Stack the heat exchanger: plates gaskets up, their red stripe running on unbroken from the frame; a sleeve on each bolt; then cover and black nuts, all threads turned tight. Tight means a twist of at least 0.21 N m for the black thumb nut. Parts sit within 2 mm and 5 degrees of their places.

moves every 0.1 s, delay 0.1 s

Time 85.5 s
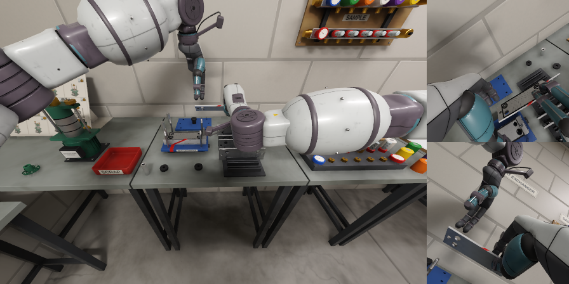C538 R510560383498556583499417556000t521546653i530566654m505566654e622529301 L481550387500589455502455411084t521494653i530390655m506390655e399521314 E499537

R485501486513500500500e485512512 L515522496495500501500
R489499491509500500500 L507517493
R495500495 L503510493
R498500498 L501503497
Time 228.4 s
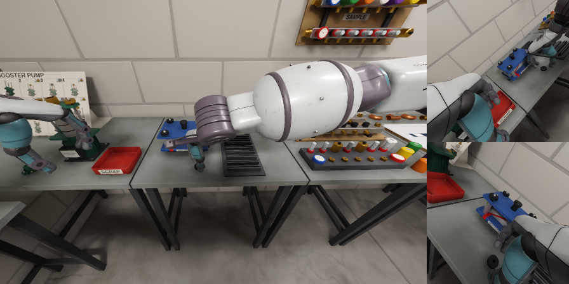C537 R481594340500600501468499595048t521523653i534592654m509590654e604517311 L406561311500600500473500404060t521482653i530402654m505402654e323538206 E499537

R500507503t500505500i500496500m500496500
R500511502498502500500i500496500m500495500
R500512500t500504500i500496500m500495500
R500508500499501499500t500503500i500496500m500495500
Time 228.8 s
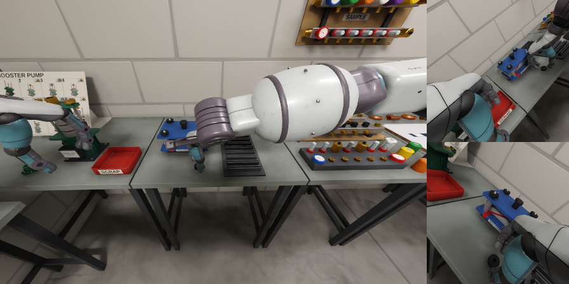C538 R481597340500600499469501595039t522528653i534588654m509586654e604520311 L406561311500600500473500404060t521482653i530402654m505402654e323538205 E499537

Rt500503500i500496500m500495500
Rt500503500i500496500m500495500
Rt500504500i500496500m500495500
Rt500504500i500496500m500495500
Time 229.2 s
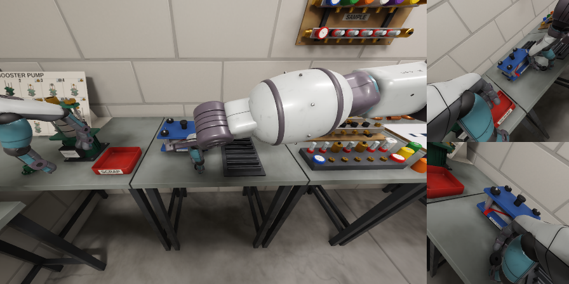C538 R482599340501600499469501595031t522531653i534584654m509580654e603520312 L406561311500600500473500404060t521482653i530402654m505402654e323538205 E499537

Rt500504500i500496500m500495500
Rt499500500i500496500m500498500
Rt499499500i500496500m500501500
Ri500496501
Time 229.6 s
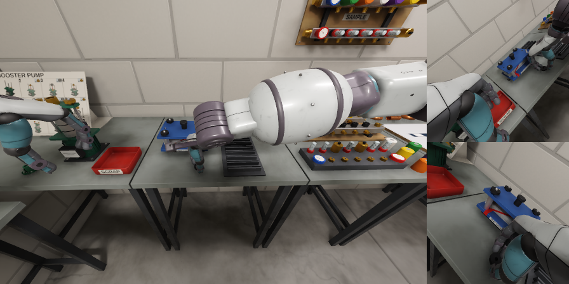C538 R482599340501600499469501595024t522533653i534578654m509576655e603520312 L406561311500600500473500404060t521482653i530402654m505402654e323538205 E499537

Ri500496500
R500493500500499500500t501505499i500500499m500497499
R500483501500498500500t501509499i499500499m500495499e503489496
R500470505500492501500t501508499m500497499e509484491
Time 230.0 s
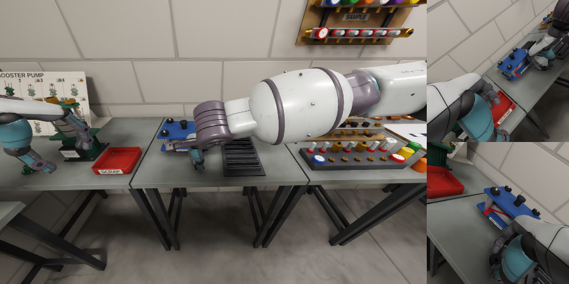C538 R482598340501600499469501595024t521532653i534576655m509576655e603519311 L406561311500600500473500404060t521482653i530402654m505402654e323538205 E499537

R500460510500483501500i499498499m500497499e518483486
R502457514500476500500t500507498i500496499e520483484
R502460517500472500500t500508498m500496498
R501465518500470501500t500509498i500496499
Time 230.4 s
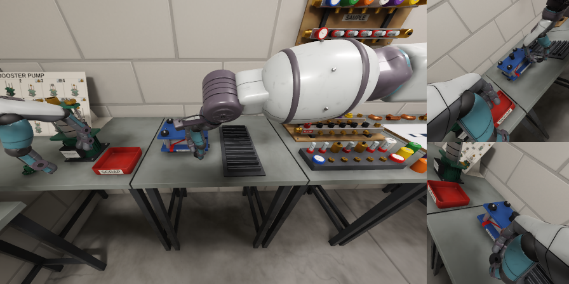C538 R482581345501600499444501583021t522535653i533577654m509575655e611512305 L406561311500600500473500404060t521482653i530402654m505402654e323538205 E499537

R502472518500469501500t500510498i499495499m499495498
R502478518500469501500t500511497
R501483517499469501500
R501486517499469501500t501512497i499494498m500494498e495519508
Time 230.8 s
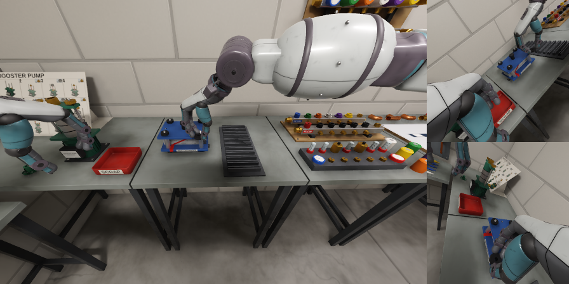C538 R482569352501600500413501549020t522535653i533576655m509575654e613516305 L406561311500600500473500404060t521482653i530402654m505402654e323538205 E499537

R501487518500469501500e490519511
R501487517500470501500e483517514 L500500500
R501488516499471500500t500505499i500498500m500497499e479514515
R501490513500477500500t499491503i501506502m500504502
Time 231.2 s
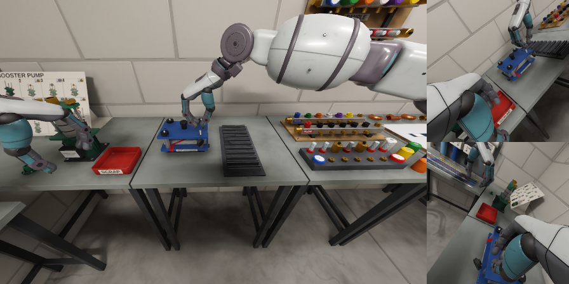C538 R483563359500600500400500505003t523546650i533571653m509569652e607523310 L406561311500600500473500404060t521482653i530402654m505402654e323538205 E499537

R501494509500483500500t499494503i501502502m500501502
R501496505500490500500t499499502i501499501m500499502
R500499502t500505500i500496500m500496500
Rt500506500i500495500m500495500
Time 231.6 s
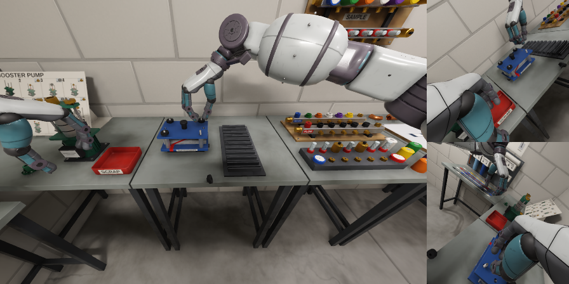C538 R484560362500600500401500483009t522542653i534572655m509569655e602525313 L406561311500600500473500404060t521482653i530402654m505402654e323538205 E499537

Rt500505500i500495500m500496500
R500500500500500500500t500504500i500495500m500497500
Rt500504500i500496500
Rt500501500i500499500
